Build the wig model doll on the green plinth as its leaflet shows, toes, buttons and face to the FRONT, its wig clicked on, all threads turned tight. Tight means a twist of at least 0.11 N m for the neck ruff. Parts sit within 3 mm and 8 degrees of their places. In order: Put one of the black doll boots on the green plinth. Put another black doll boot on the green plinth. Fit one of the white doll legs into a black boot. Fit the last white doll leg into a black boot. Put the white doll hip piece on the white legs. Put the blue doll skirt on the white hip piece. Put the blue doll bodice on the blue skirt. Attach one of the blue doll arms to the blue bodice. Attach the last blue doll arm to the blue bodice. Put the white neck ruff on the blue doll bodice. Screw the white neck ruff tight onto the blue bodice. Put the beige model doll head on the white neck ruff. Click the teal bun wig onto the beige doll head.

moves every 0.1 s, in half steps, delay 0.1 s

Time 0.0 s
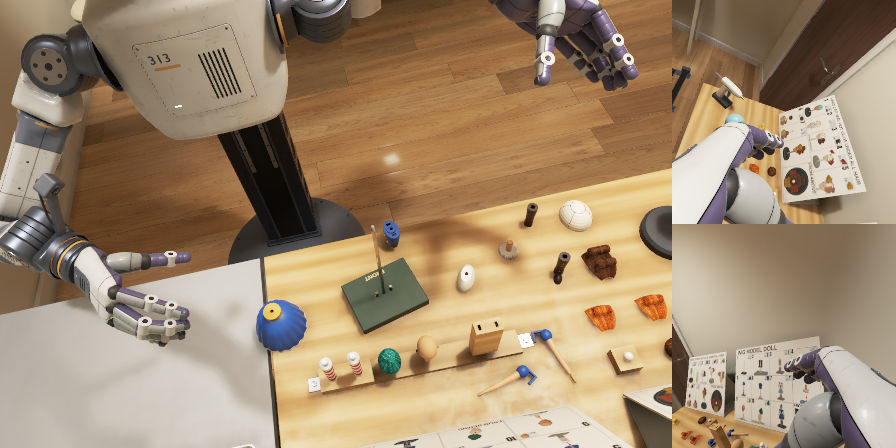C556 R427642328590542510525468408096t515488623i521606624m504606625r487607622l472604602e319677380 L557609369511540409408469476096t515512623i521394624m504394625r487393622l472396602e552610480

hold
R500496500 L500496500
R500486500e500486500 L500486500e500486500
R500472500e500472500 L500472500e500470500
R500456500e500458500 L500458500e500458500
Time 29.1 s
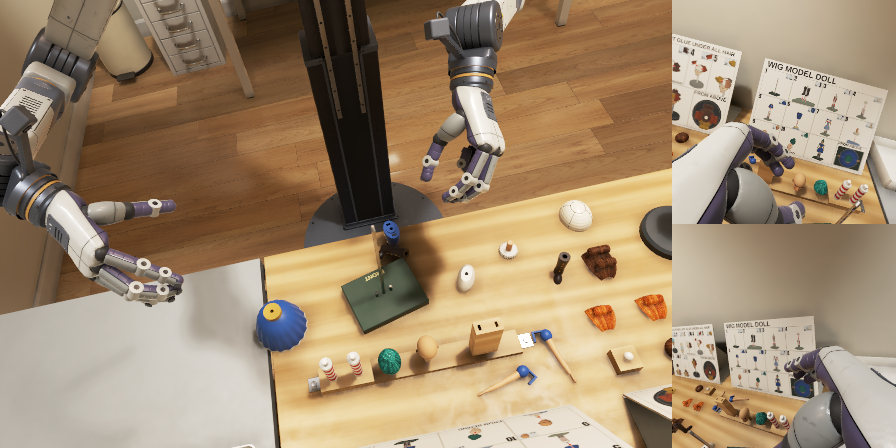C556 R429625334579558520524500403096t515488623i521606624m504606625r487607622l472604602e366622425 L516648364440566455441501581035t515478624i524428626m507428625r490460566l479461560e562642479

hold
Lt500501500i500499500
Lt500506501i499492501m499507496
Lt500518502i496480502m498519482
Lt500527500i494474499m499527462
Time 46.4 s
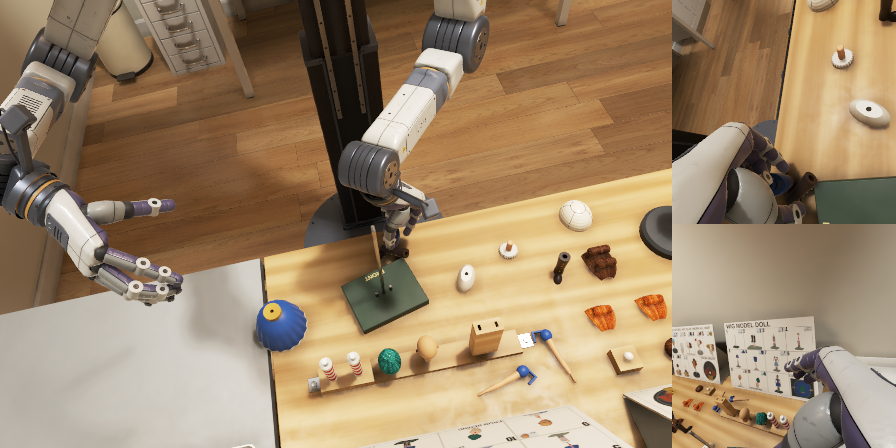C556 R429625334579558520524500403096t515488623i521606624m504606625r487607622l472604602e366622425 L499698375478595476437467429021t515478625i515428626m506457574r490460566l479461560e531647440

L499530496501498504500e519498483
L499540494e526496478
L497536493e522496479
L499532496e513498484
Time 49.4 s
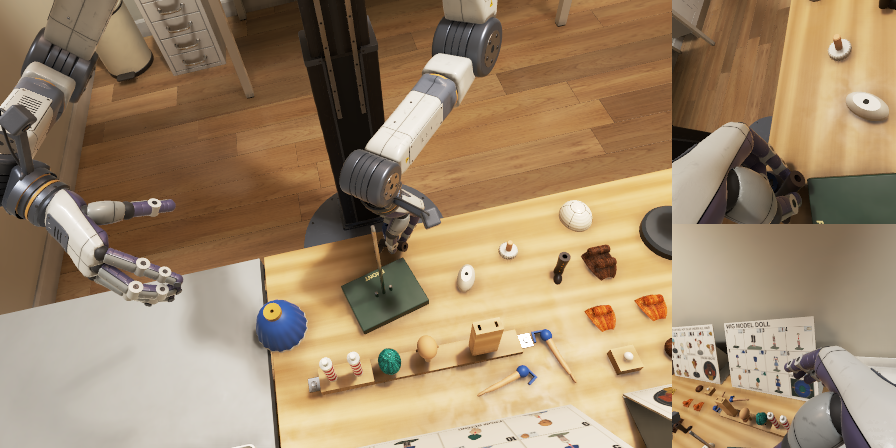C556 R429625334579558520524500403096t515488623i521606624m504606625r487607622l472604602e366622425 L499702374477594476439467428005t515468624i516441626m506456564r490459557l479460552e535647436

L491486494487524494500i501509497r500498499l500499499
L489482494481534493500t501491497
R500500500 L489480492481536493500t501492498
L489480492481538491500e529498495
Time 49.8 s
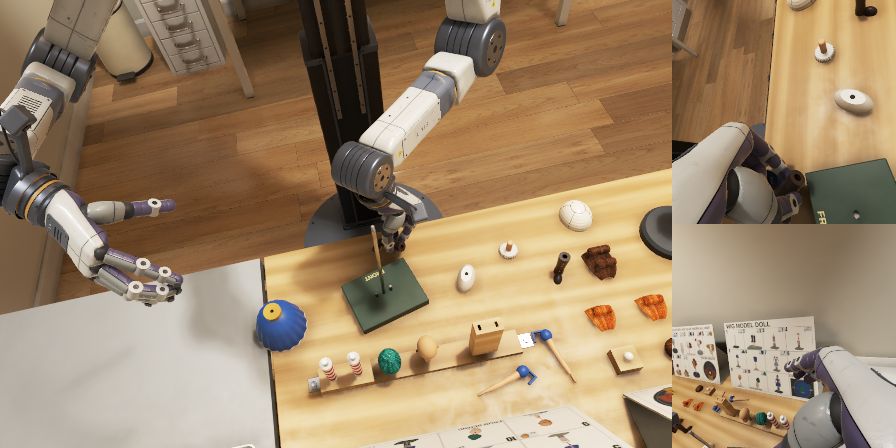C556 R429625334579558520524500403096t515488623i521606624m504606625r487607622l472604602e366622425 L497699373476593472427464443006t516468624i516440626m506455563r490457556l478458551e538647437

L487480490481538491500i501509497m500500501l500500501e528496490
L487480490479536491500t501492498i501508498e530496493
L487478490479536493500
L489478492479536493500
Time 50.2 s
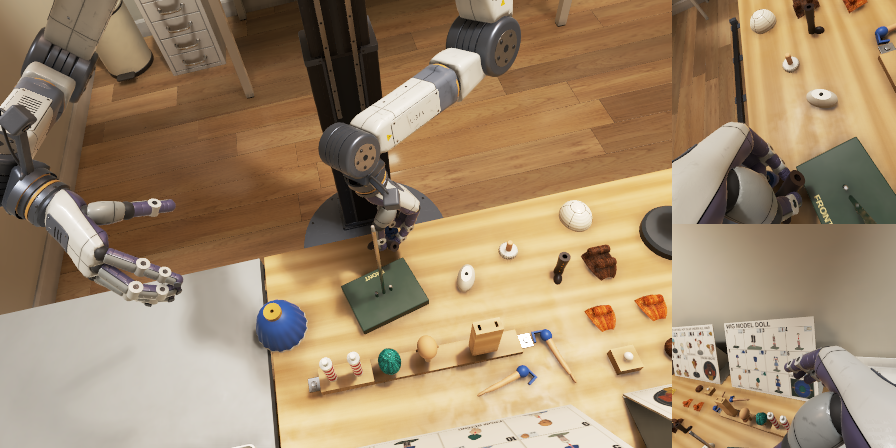C556 R429625334579558520524500403096t515488623i521606624m504606625r487607622l472604602e366622425 L495695371474590466413463467006t516468624i515440626m506455563r490457556l478458551e544646435

L489480492481538493500r499500501
L489480492481536491500
L489480492481536491500m500500501
L489480490479536493500e534490487
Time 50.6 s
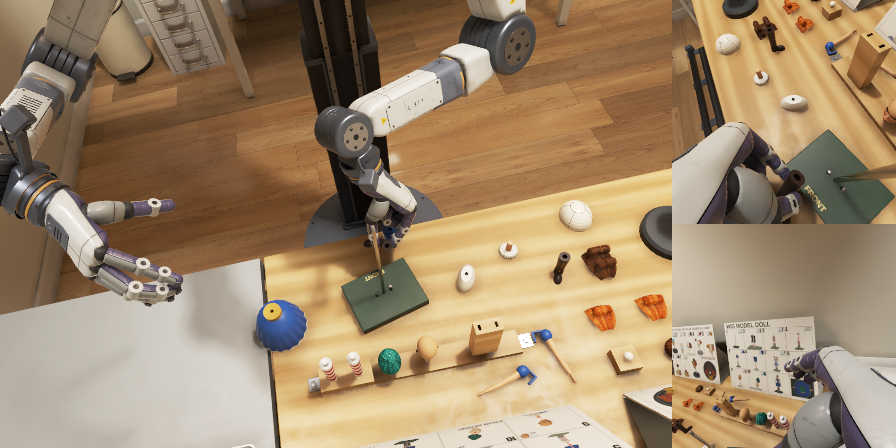C556 R429625334579558520524500403096t515488623i521606624m504606625r487607622l472604602e366622425 L492691369470587461406465494006t516468624i515440626m506455563r490457557l478458552e549645434

L489480490479538493500e539490484
L489480490479538493500e539488484
L491482492481538493500
L493484491481536495500
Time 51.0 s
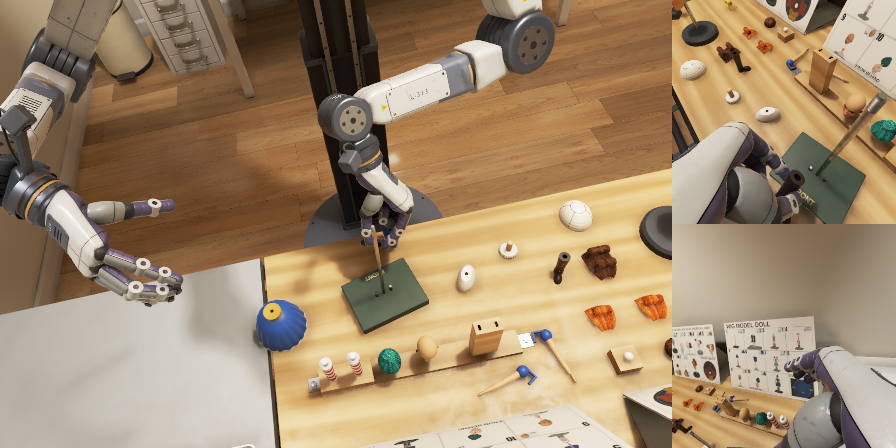C556 R429625334579558520524500403096t515488623i521606624m504606625r487607622l472604602e366622425 L490687367464583458407471522006t516468624i515440626m506455564r490457557l478458552e556643431

L495488491480538497500
L500490488480538501500
L504492488479538503500e560478493
L508496489479538505500e564474494
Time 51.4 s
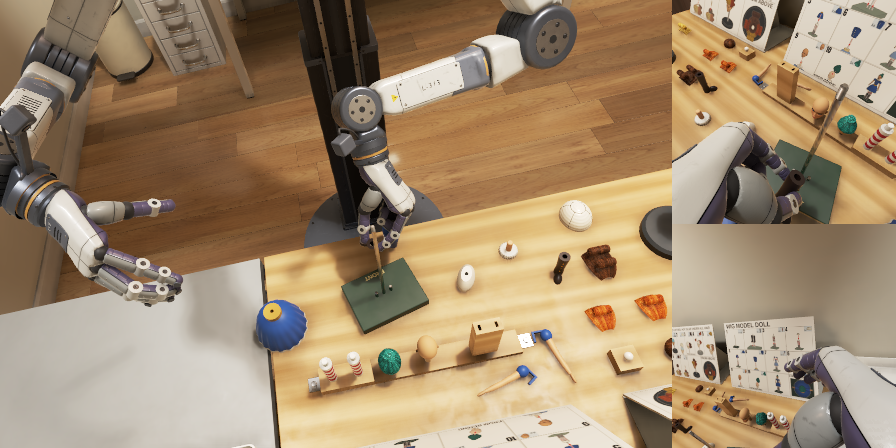C556 R429625334579558520524500403096t515488623i521606624m504606625r487607622l472604602e366622425 L489684365455579457415477548006t516468624i515440626m506455564r490457557l478458552e566640430

L510500489481538505500
L514504488483538507500
L516508488482538509500
L518512487484538512500
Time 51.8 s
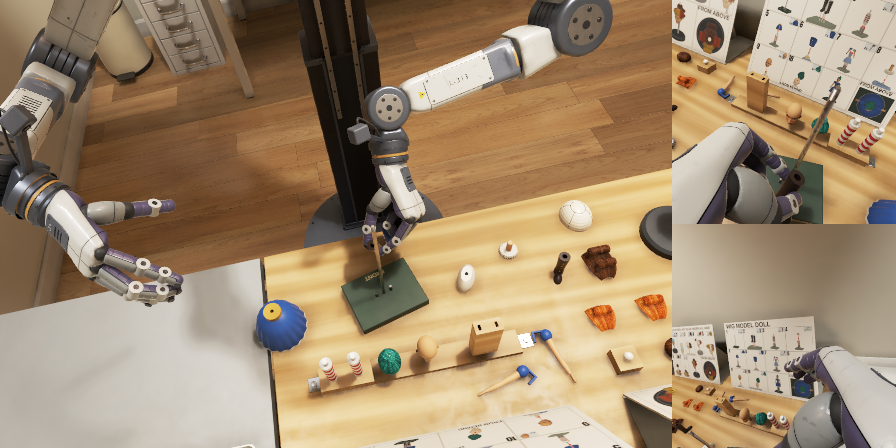C556 R429625334579558520524500403096t515488623i521606624m504606625r487607622l472604602e366622425 L491684363442572461431482570006t516468624i515440626m506455564r490457557l478458552e578634431

L520514487484538514500e558464503
L523514485485538516500
L525516486485538516500
L525516486485538516500e530486525
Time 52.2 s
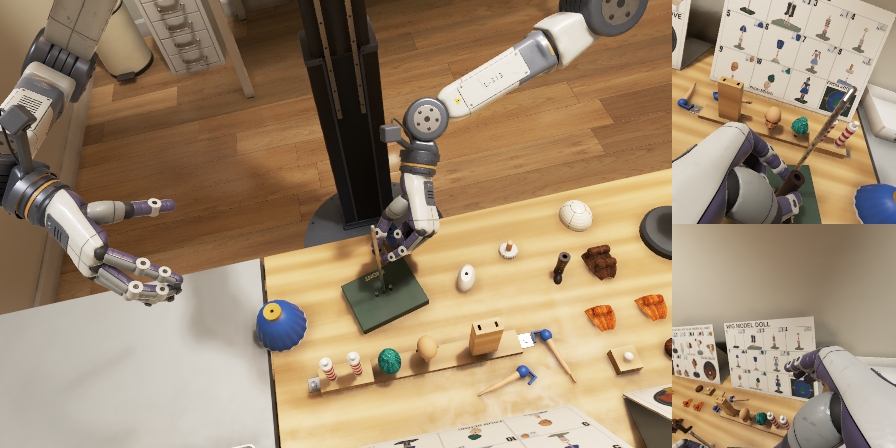C556 R429625334579558520524500403096t515488623i521606624m504606625r487607622l472604602e366622425 L494687361428562470452485586006t516468624i515440626m506455564r490457557l478458552e588628432

L525516484485538516500e516502541
L523518485485538516500e500516551
L523518485485536516500e484526548
L511524482486534514500
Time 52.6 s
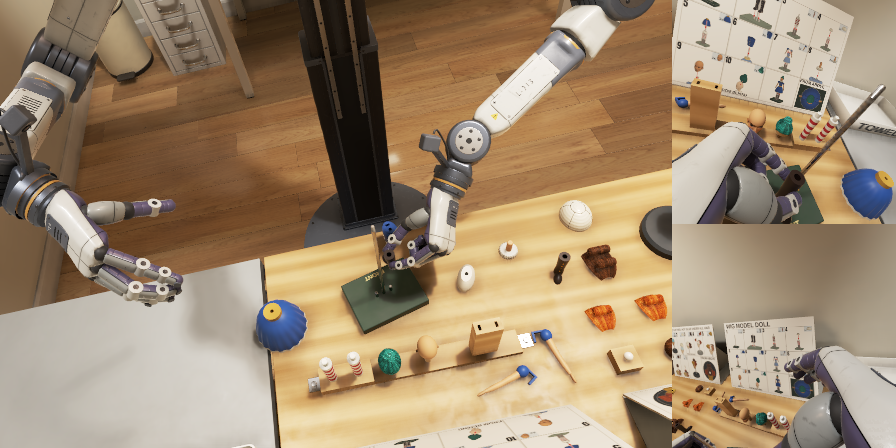C556 R429625334579558520524500403096t515488623i521606624m504606625r487607622l472604602e366622425 L497689359416552485477491597006t516468624i515440626m506455564r490457557l478458552e589630439

L497528479488530512500
L481528481492520509500
L476524486
L481514493
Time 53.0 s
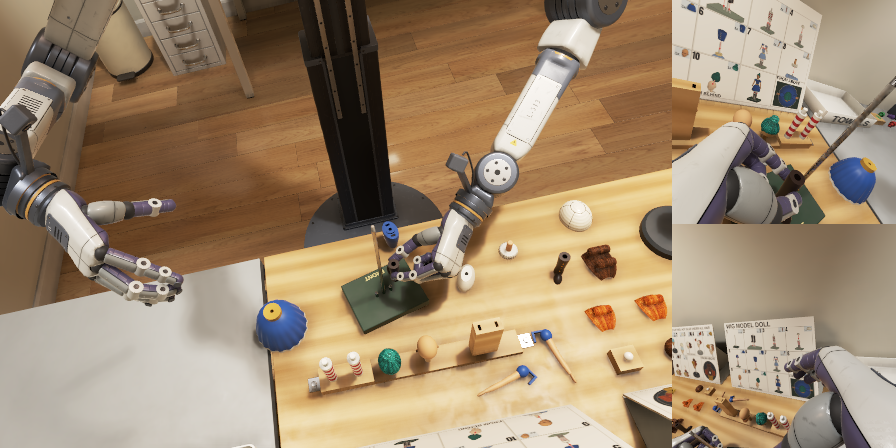C556 R429625334579558520524500403096t515488623i521606624m504606625r487607622l472604602e366622425 L496694355411545497495497600006t516468624i515440626m506455564r490457557l478458552e579637441

hold
hold
hold
L500500500496500497500
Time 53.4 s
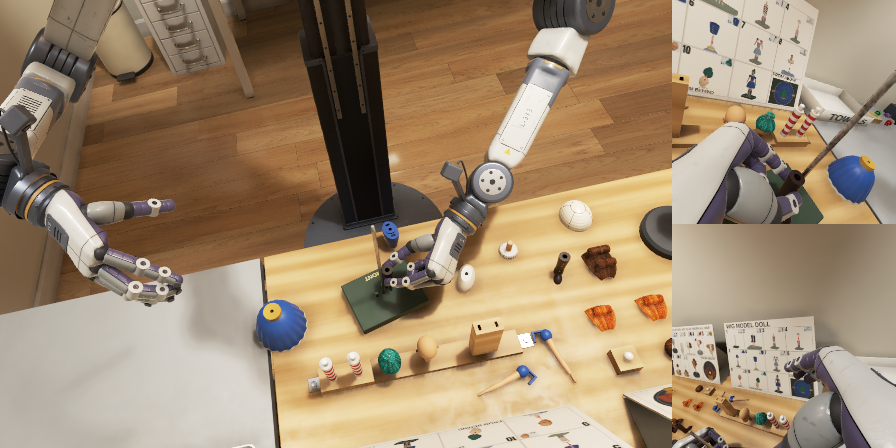C556 R429625334579558520524500403096t515488623i521606624m504606625r487607622l472604602e366622425 L495695355411545496494497600006t516468624i515440626m506455564r490457557l478458552e578637441

L502504500492500497500
L502508500490500496500t500493498
L502512500
L500512500
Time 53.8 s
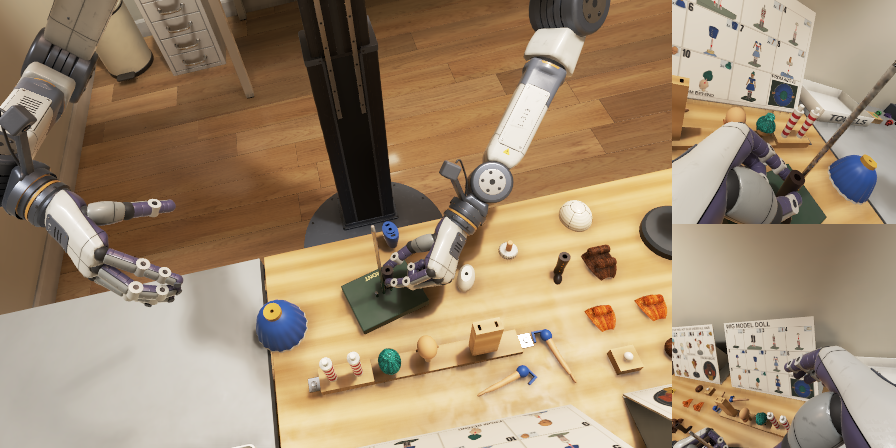C556 R429625334579558520524500403096t515488623i521606624m504606625r487607622l472604602e366622425 L495696355412547495494501600006t515468624i515440626m506455564r490457557l478458552e575639443

L500512500
L500512500
L500512500
L500512500
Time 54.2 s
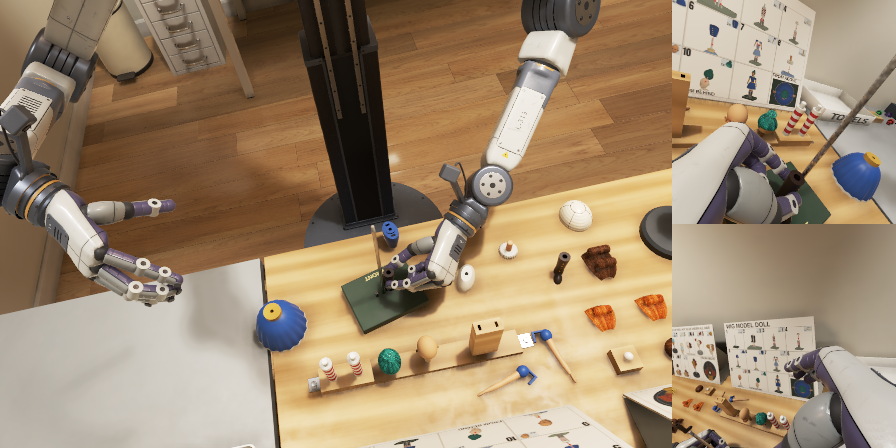C556 R429625334579558520524500403096t515488623i521606624m504606625r487607622l472604602e366622425 L495699355412547494494502600006t515468624i515440626m506455564r490457557l478458552e573640444

L500512500
L500508500
hold
hold
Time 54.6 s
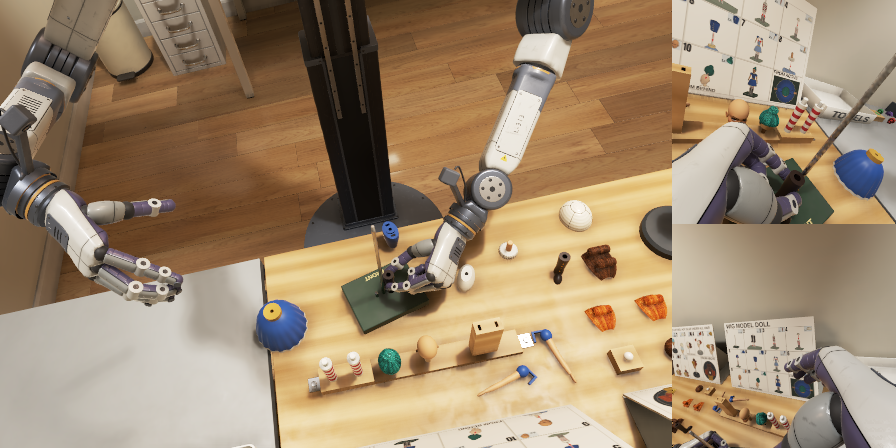C556 R429625334579558520524500403096t515488623i521606624m504606625r487607622l472604602e366622425 L495701355412547494494502600006t515468624i515440626m506455564r490457557l478458552e572641444

L500502500
hold
hold
Lt500495499i501507498
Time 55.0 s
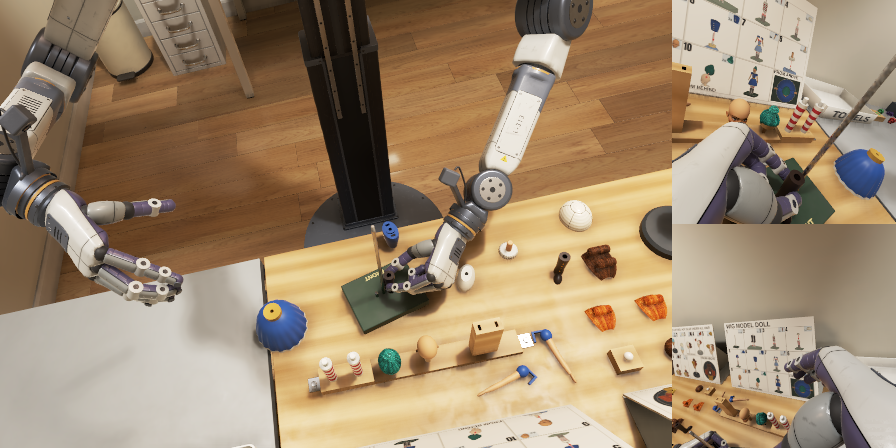C556 R429625334579558520524500403096t515488623i521606624m504606625r487607622l472604602e366622425 L495701355412547494494502600006t515468624i515440626m506455564r490457557l478458552e572641444

Lt500498500i500502500
Lt500501500i500499500
Lt500503500i500497500
Lt500505500i500495500
Lt500509500i500489499m500500502r500500503l500500502
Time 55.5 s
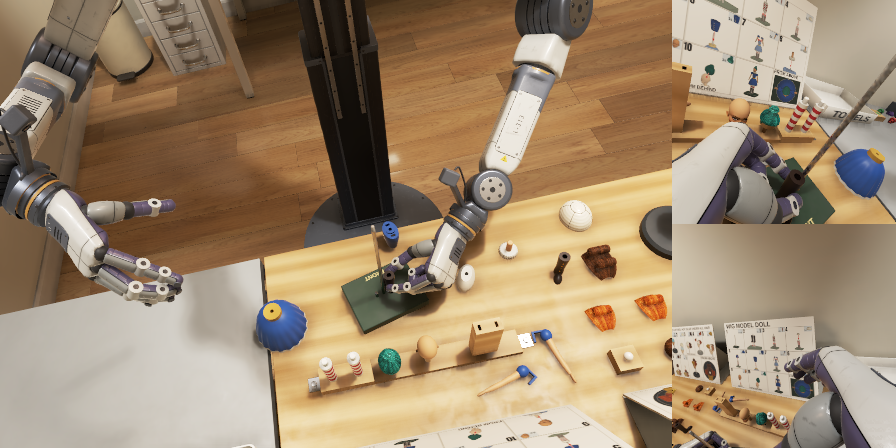C556 R429625334579558520524500403096t515488623i521606624m504606625r487607622l472604602e366622425 L495701355412547494494502600011t515471624i516437626m506455564r490457557l478458552e572641444

Lt500505500i500492499m500503505r500500504l501502505
Li500496499m500501504r500500504l500501503
L502498500m500500506r500502505l501502504
L514492500m500499505
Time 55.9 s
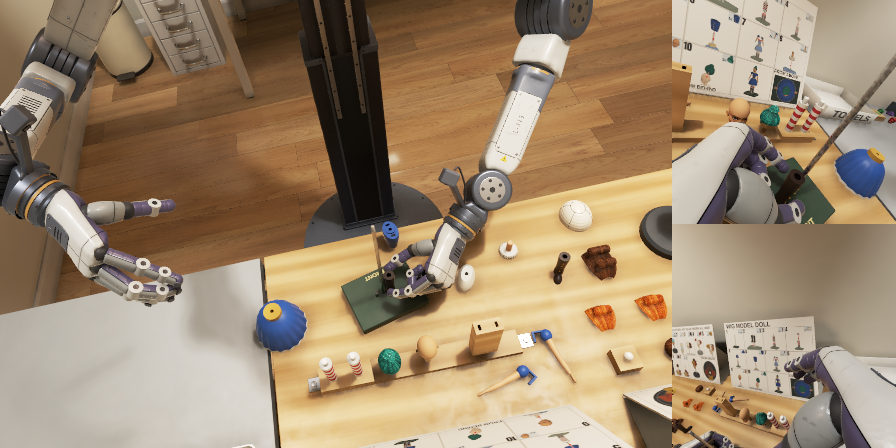C556 R429625334579558520524500403096t515488623i521606624m504606625r487607622l472604602e366622425 L495701355412547494494502600019t515477624i516429625m506457570r490458562l478460556e572641444

L528484501m500500504r500502503l501501503
L540480500m500500502r500500502
L542478503
L536482502500502500500r500500501l500500501
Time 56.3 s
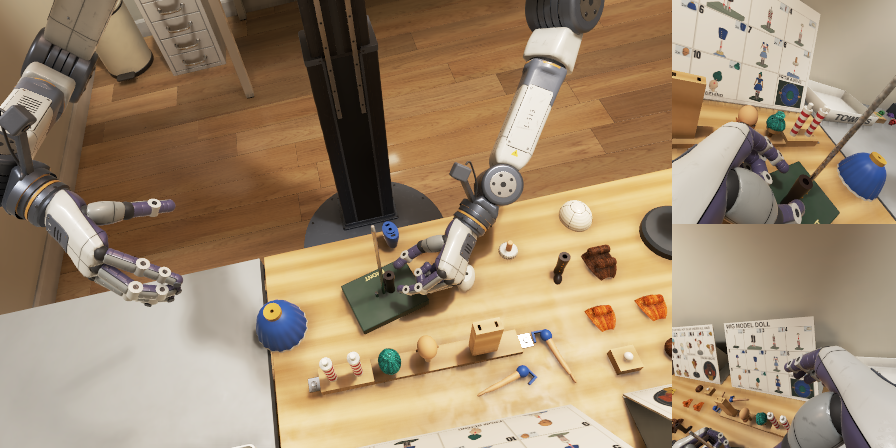C556 R429625334579558520524500403096t515488623i521606624m504606625r487607622l472604602e366622425 L501698355412547494494502600019t515477624i516429625m506457574r490460566l479461559e578638445

L526484502
L514492500
hold
hold
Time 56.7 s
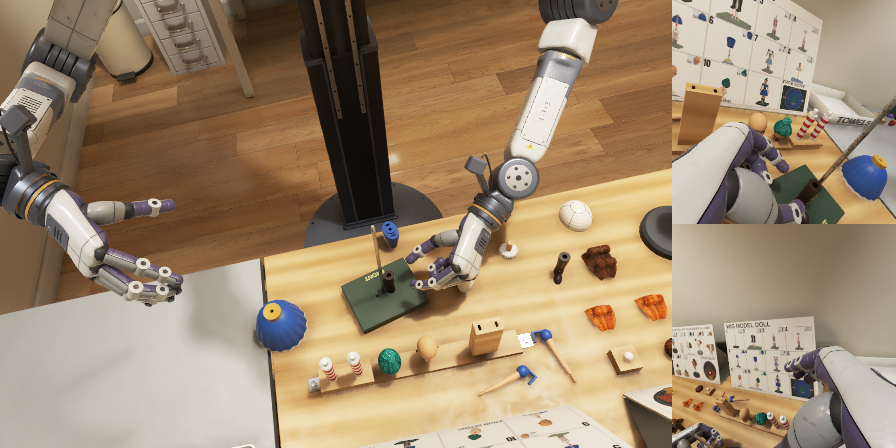C556 R429625334579558520524500403096t515488623i521606624m504606625r487607622l472604602e366622425 L505696356412547495495502600019t515477624i516429625m506457574r490460566l478461560e581636445

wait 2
Lt500504501i500495502m500500505
Lt500514502i502487502m499495523
Lt500526501i505475501m498472544
Lt500529498i506475499m498452542
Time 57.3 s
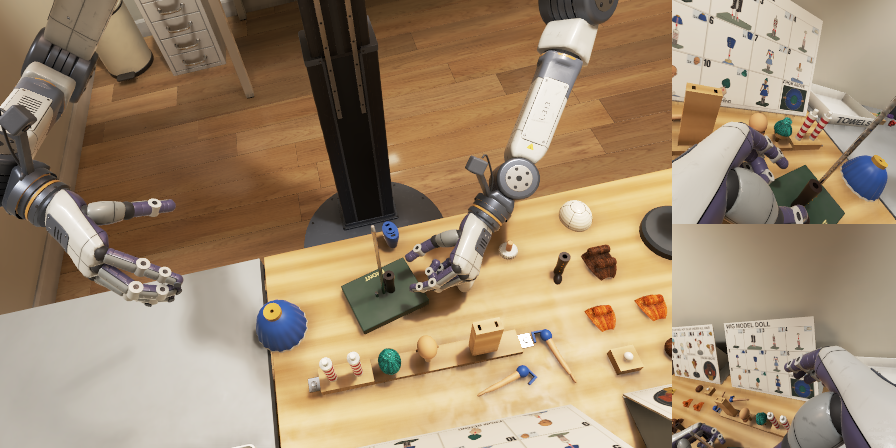C556 R429625334579558520524500403096t515488623i521606624m504606625r487607622l472604602e366622425 L505696355412547495495502600044t515491627i518414628m505450601r490460566l478461560e581636445

Lt500521497i506480497m500447525
Lm503467506
Lt500504499m502482501
Lm501492500
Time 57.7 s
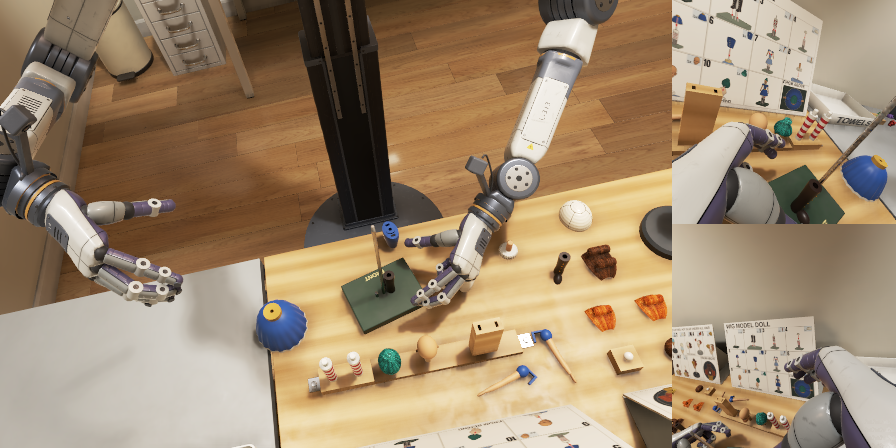C556 R429625334579558520524500403096t515488623i521606624m504606625r487607622l472604602e366622425 L505696355412547495495502600096t515512623i523395624m506397625r490460566l478461560e581636445

Lm500496500
R502502500t500505501i500495501m500494500r500494500l500496502 L504500503500496500500t500492501i500508501m500506499
R514518500500504500500t500512501i500488501m500488500r500488500l500491505 L519498507500486498500t500489501i500515501m500512499
R528536501500508500500t500512501i500486501m500488500r500488500 L540498515502472498500t500486501i500514501m500512500
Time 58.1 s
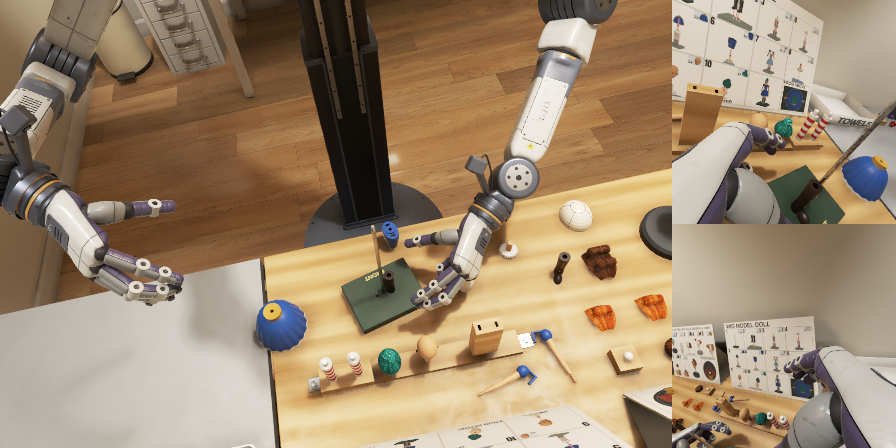C556 R430626334579558519523500403090t515494624i521599626m504600625r488600622l472600605e366622425 L506695356412547492492502600088t515505624i523403626m506401625r490460566l478461560e581637447

R546560503500512500500t500512500i500489500m500488500r500488500l501494503 L553496521502462498500t500488500i500511500m500513500
R558572503500516500500t500512500i500489500m500488500r500488500l501491503 L557496523502458498500t500488500i500511500m500513500
R566584505500518500500t500512500i500489500m500488500r500488500l500490502 L557496521502458498500t500487500i500510500m500512500
R564586502500518500500t500507500i500494500r500493500l500492501 L558496519504458499500t500488500i500511500m500512500
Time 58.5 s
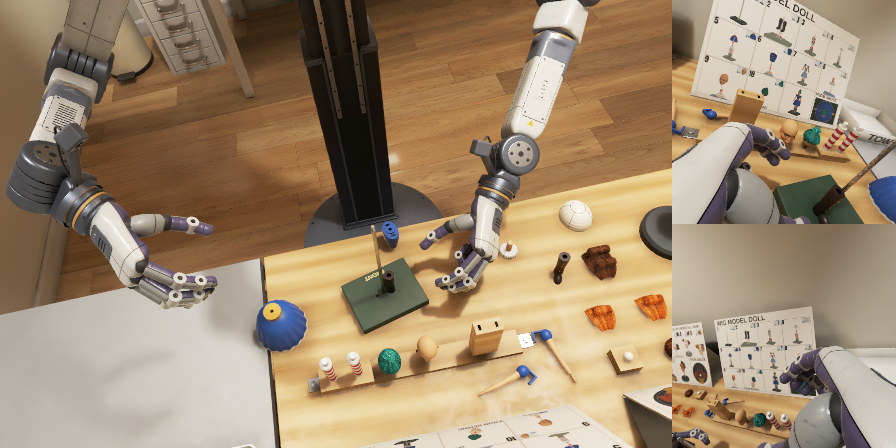C556 R440639334581558512514500401059t515510624i521583626m504584625r488584622l473588609e373629430 L517695359418549471467500594057t515489624i523418626m506417625r490460566l478461560e580637463

R564588502500518500500t500510500i500497500m500498500r500495500l500493500 L557496521504458499500t500490500i500510500m500511500
R566588503500518500500t500502500i500496500m500496500r500496500 L557496521503456496500t500497500i500506500m500505500
R568588503500518500500t500503500m500496500l500496500 L555496521503458496500t500498500i500503500m500504500
R566586503498518500500t501511498i500493499m500495499r500498500 L556496519502458498500t500501500m501500500
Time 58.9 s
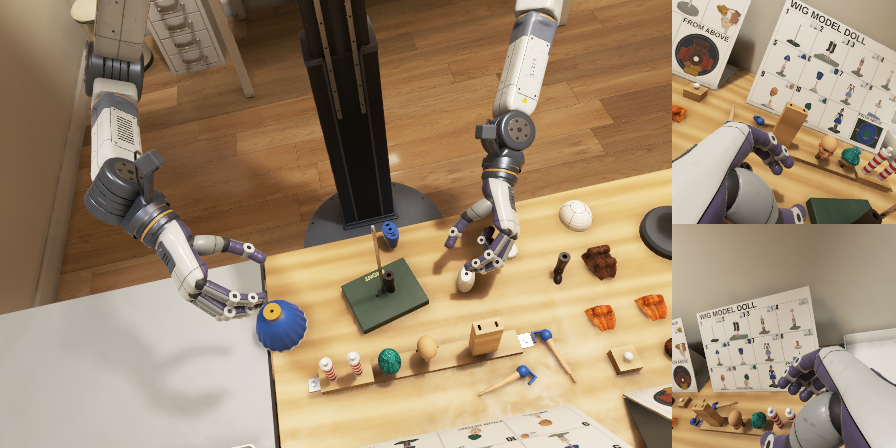C556 R453656334582557502503500400047t515516625i521578626m504578625r488578622l473581609e384637435 L528694362430551450442499581039t515481625i523428626m506426625r490460566l478461560e572639478

R562580504498518500500t500500499i500499500m500499500 L556496519502458498500t500496499i500503499m500502499r500500499l501500499
R554572503500516500500t500498500 L556498519502456498500t500497500i500501500m500501500r501500500l501500500e420508556
R542556501500512500500t499495501 L556496519503456496500t500496500i500502500m500502500e418506545
R528538501500508502500 L554496517503456496500t500494499i500503500m500503500r500500497l500499498
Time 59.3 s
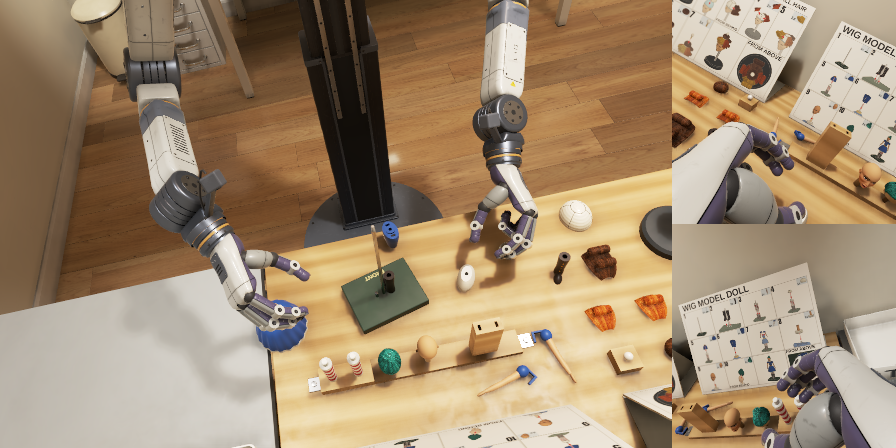C556 R463670335582557494492500400045t515517624i521577626m504577625r488578622l473580609e397643439 L540693365447553434421498562034t515478624i523429625m506428625r491460566l479461559e558640489

R514520500 L552496518502458498500t499500500i500499500m500500501r499500500l500499500
L552496518504458499500t500502500l500500501
L554496519504458499500m500499500r500500502e439502512
L554496517503458496500e465502502
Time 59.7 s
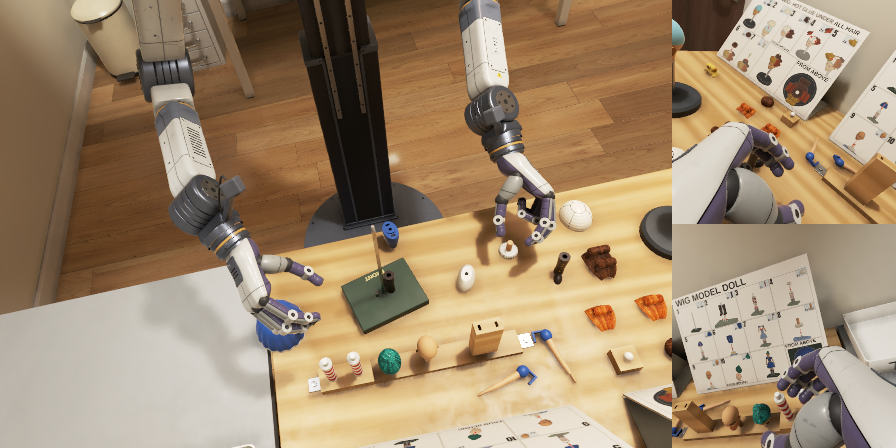C556 R465672335581558492491500400045t515517624i521577626m504577625r488578622l473580609e399644440 L551692369468555423407498538034t515477624i523429625m506429626r490460566l479461560e543641493

L556496517503456496500e486502498
L555496513502456498500e500504490
L554502507502458498500e503510478
L549512498502462498500e501514468
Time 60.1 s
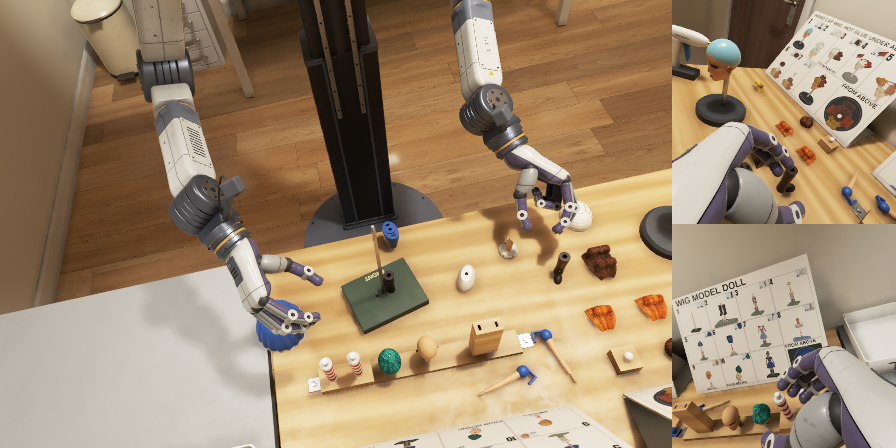C556 R465672335581558492491500400045t515517624i521577626m504577625r488578622l473580609e399644440 L563692371491557418401499510034t515478624i523428625m506429625r490460566l479461560e542641492

L535524485502472498500e496516459
L518530477
L505522481500494498500
L501510492
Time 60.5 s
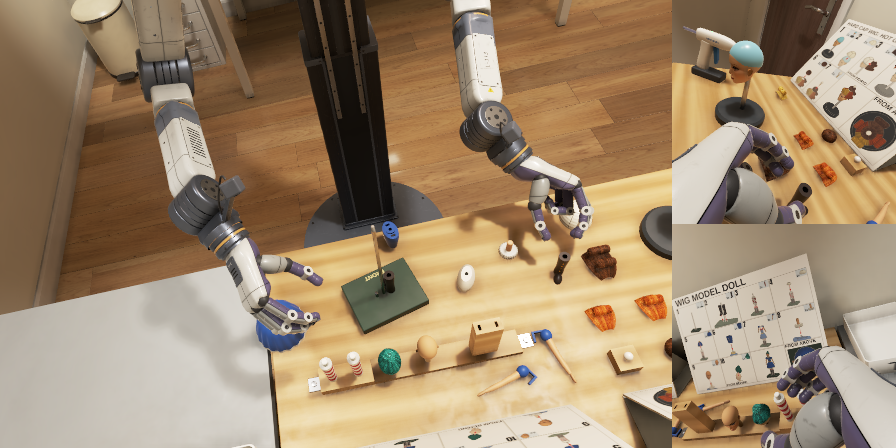C556 R465672334581558492491500400045t515517624i521577626m504577625r488578622l473580609e399644440 L568697368502558418400500498034t515478624i523428625m506429625r490460566l479461560e542644485

hold
hold
hold
L500512488
